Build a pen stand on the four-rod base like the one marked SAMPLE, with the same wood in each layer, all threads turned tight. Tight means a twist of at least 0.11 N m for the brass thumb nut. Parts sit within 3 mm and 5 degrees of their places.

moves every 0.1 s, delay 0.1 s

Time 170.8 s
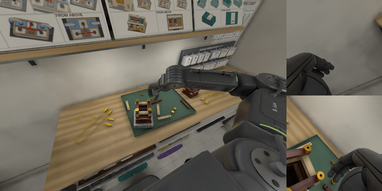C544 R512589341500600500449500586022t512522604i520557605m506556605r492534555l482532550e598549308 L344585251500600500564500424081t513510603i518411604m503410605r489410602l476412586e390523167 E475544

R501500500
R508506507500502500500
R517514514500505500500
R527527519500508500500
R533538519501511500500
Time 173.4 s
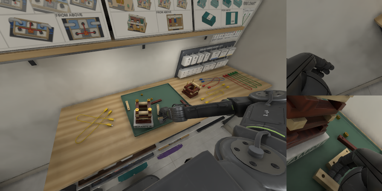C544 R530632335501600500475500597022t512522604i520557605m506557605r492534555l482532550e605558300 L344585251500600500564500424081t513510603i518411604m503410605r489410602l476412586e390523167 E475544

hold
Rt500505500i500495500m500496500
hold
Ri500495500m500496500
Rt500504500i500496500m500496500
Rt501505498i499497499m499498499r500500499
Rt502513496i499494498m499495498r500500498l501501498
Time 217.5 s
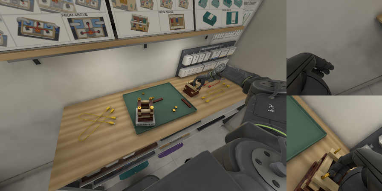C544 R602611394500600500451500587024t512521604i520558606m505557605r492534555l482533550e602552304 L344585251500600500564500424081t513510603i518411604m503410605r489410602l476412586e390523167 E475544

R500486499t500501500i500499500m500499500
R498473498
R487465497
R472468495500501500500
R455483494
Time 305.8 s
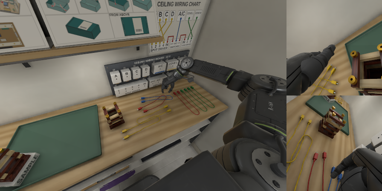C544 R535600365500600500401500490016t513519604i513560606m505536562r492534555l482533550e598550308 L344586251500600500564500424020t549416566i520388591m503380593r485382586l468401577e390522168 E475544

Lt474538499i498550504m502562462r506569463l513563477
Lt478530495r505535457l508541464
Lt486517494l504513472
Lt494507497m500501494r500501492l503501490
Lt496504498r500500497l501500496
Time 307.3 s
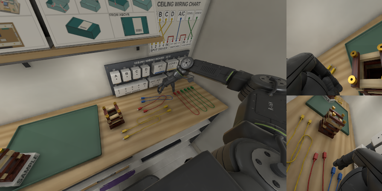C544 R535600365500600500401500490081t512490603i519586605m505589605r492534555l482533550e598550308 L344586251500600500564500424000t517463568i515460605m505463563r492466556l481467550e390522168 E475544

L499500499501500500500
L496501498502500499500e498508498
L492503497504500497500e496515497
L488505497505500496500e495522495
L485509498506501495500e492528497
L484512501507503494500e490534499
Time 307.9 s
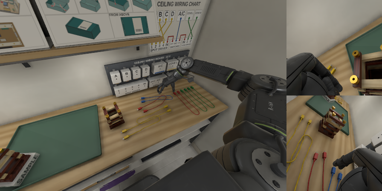C544 R535600365500600500401500490081t512490603i519585605m505590605r492534555l482533550e598550308 L341587251502600504564501424000t517463568i515460605m505463563r492466556l481467550e389526166 E475544

L485516506507506493500e488540502
L489520512506510492500e486541508
L495523520505515493500e483541516
L501522527503521494500e480536525
L507517535502526495500e479529534
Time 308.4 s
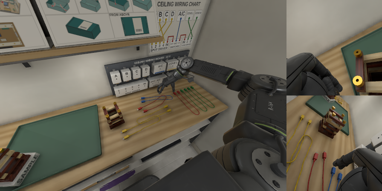C544 R535600365500600500401500490081t512490603i519585605m505590605r492534555l482533550e598550308 L336594254514598512557502418000t517463568i515460605m505463563r492466556l481467550e384542168 E475544

L511509539501531498500e480521541
L512499542501534501500e481514545
L512488541501535505500
L511478537501535507500
L509470531501535509500
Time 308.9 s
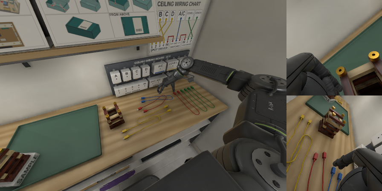C544 R536600365500600500401500490081t512490603i519585605m505590605r492534555l482533550e599550308 L340597269520598505517502402000t517463568i515460605m505463563r492466556l481467550e376550184 E475544

L506465524501533510500
L504462517501530511500
L502463511501525511500
L501466506500521509500
L500472502500515507500
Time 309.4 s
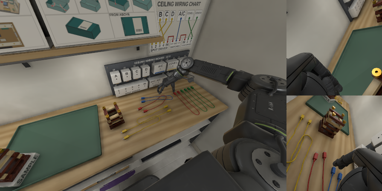C544 R536600365500600500401500490081t512490603i519585605m505590605r492534555l482533550e599550308 L341584279507600500472502404000t517463568i515460604m505463563r492466556l481467550e373551198 E475544

L500480501500510505500
Re500500501 L500488500e505446502
hold
hold
hold
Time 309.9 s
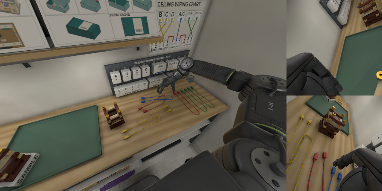C544 R536600365500600500401500490081t512490603i519585605m505590605r492534555l482533550e599550308 L343577282500600500456500410000t517463568i515460604m505463563r492466556l481467550e372544203 E475544

hold
L498500495500499500500
R496499497t500508501i500498500m500495500 L504501500500501500500
R485499493500502500500t500514501i500492500m500490500 L515504506501503498500
R472499486500504500500t500515501i501491500m500488500 L529506512502505497500
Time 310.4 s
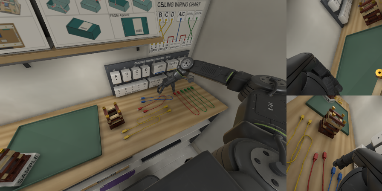C544 R535600365500600500401500490081t512491604i519585606m505589605r492534555l482533550e599550308 L341577280500600500458500409000t517463568i515460604m505463563r492466556l481467550e373537202 E475544

R458498479500506500500t500512500m500488500 L543510518504507495500
R447498473500507500500t500512500i500493499m500488500 L553512522505508494500
R441497471500508501500t500513500i500491499m500488500 L558513525505509493500
R439497470500509501500t500507500i500490500m500488500e483495515 L561513526505510493500e500504505
R439497470500509501500t500504500i500489500m500493500e479494518 L562513527506510493500
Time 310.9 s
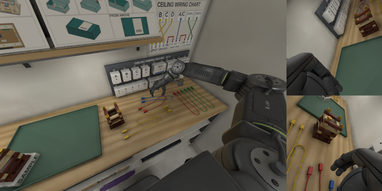C544 R518600357501600500400501498046t512512605i520571605m505570605r492534555l482533550e596550310 L358581288506600504450507414000t517463568i515460604m505463563r492466556l481467550e373539201 E475544

R439497469500509501500t500503500i500495500m500495500e473492520 L562514527506510493500e498508514
R439497469500508501500t501500500m500499500e469491522 L562514527507510493500e498508517
R438497469500508501500t501504499i500498499m500497499 L562514526507510493500
R438498469500508501500t500501500i500499500m500499500 L562514527507510493500
R439498469500509501500t500502500i500499500m500499500 L562514527507509493500
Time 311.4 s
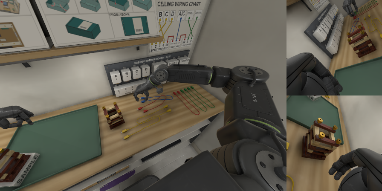C544 R493599345501600500401501510032t513517604i520562605m505562605r492534555l482533550e585546318 L383586300516598510439518423000t517463568i515460604m505463563r492466556l481467550e372541206 E475544

R439498469500509501500t500507499i500497500m500497500r500500499l500501499 L563514527507509493500e501505531
R443500471500508501500t500501500i500499500m500499500r500500501l500501500 L563514527508509493500e502508534
R451502475500507501500t500499500r500500501 L563514526508510494500e503514536
R464504481r500500501l500500501 L563514527508510494500e504523537
R479503489501503501500 L563514527508509494500e506526538
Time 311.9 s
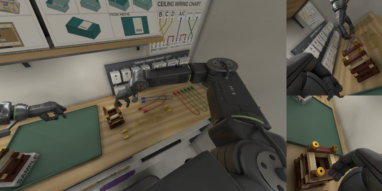C544 R469599333501600500402501522026t513521604i520560605m505559605r492534556l482533550e566544327 L408592311526595516432530434000t517463568i515460604m505463563r492466556l481467550e373543218 E475544

Re490503503 L563514527509509494500e509530539
Re495498501 L563513527509509494500e512532541
L560513525509508495500e514529539
R501500499500500500500 L551511522507507495500
L538508516506505496500
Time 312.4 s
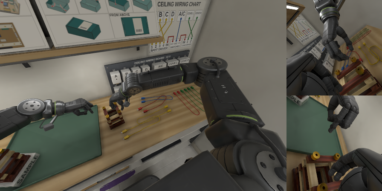C544 R464600330500600501403500524029t513519604i520560605m505560605r492534556l482533550e560543328 L433598323536591522426542447000t517463568i515460604m505463563r492466556l481467550e376554234 E475544

L523504509
hold
hold
hold
R500499499 L501500500
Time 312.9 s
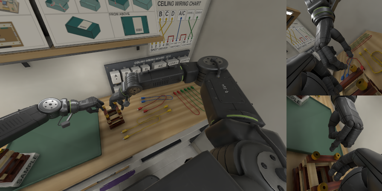C544 R464599330500600500403500524029t513519604i520560605m505560605r492534556l482533550e560543328 L443600327540588525426547453000t517463568i515460604m505463563r492466556l481467550e379558240 E475544

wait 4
L500499498
hold
hold
L500500499
hold
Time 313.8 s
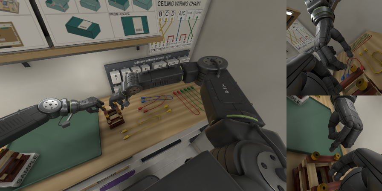C544 R464599330500600500403500524029t513519604i520560605m505560605r492534556l482533550e560543328 L443600327540588525426547453000t517463568i515460604m505463563r492466556l481467550e379559240 E475544

hold
R502505499 L503507500
R503511499 L504514501
R503516499 L504518501
R502516499 L503517500500500501500
R501511499 L502511499
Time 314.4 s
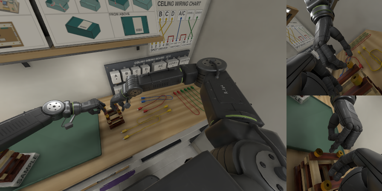C544 R464603330500600500403500524029t513519604i520560605m505560605r492534556l482533550e561544328 L444604328540588525426547453000t517463568i515460604m505463563r492466556l481467550e380561241 E475544

hold
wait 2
R501500499
hold
L500501499
L500504499
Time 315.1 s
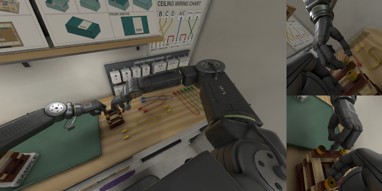C544 R464605330500600500403500524029t513519604i520560605m505560605r492534556l482533550e561546328 L444607328540588525425547453000t517463568i515460604m505463563r492466556l481467550e380562241 E475544

L500507499
L501508499
L501510499
L501512499
L501513500i500501500
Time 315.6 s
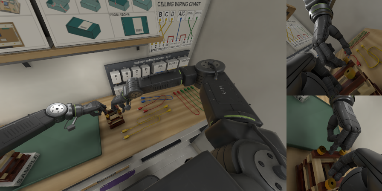C544 R464605330500600500403500524029t513519604i520560605m505560605r492534556l482533550e560546329 L443608328540588526426547453000t517463568i515459605m505463563r492466556l481467550e380564242 E475544

L502513500i500502499
L502514501i500503499
L503514501i500504499
L502514501
Li500504499
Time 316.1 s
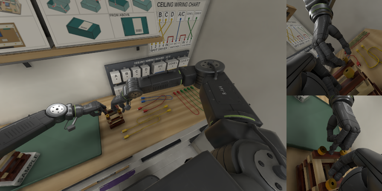C544 R464605331500600500403500524029t513519604i520560605m505560605r492534556l482533550e560546330 L443608329540588526426548453000t517463568i514458605m505463563r492466556l481467550e380565242 E475544

hold
hold
R500500495 L503515502
R501500489 Li501505498
R507501488 Li501506498
R514501493 Li501507498
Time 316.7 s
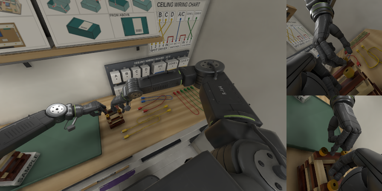C544 R464605329500600501403500524029t513519604i520560605m505560605r492534556l482533550e560546330 L443608329541588526426548453000t517463568i514457605m505463563r492466556l481467550e380565242 E475544

R515501503 L503516502i501508497
R513501513
R510501521m500493499 Li501507498
R508501524m499488498 Li501507498
R502501523m498485497
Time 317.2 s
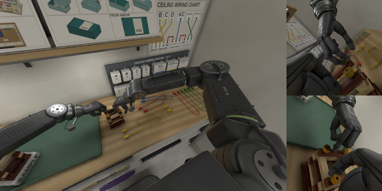C544 R468605330500600501403499524034t513519604i520560605m507571607r492534556l482533550e564547329 L443608329541587526426549453000t517463568i514457605m505463563r492466556l481467550e381565243 E475544

R496501520m499485496 Li501509497
R487502507i497490499m500494498e484496504
R482501493i497490499m500502501 Li502510497
R485500481i498493499m500505502
R495500477i499498500 Li501508497
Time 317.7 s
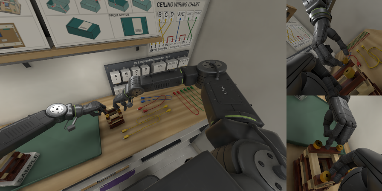C544 R465605334500600500403500524027t513518604i520560605m505556604r492534556l482533550e560546330 L443608329541588526426548453000t517463568i514459605m505463563r492466556l481467550e380565242 E475544

R508500481i501502500 Li501509496
R517501490
R517501503 Li502512495
R513501514 Li502511496
R509502521m499493498
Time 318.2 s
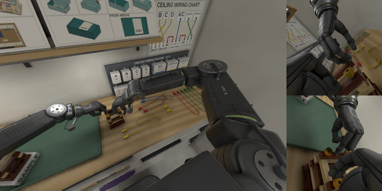C544 R467605327500600501403499524032t513519604i520559605m506566606r492534556l482533550e563546329 L443608329541587526426549453000t517463568i514457605m505463563r492466556l481467550e381565242 E475544

R508502525m498489498
R502502523m498485497 L503515502i503515494
R496502520i498496500m499485497
R487502508i497490499m500494498 Li503516494
R481501494i497490499m500502500e479497505
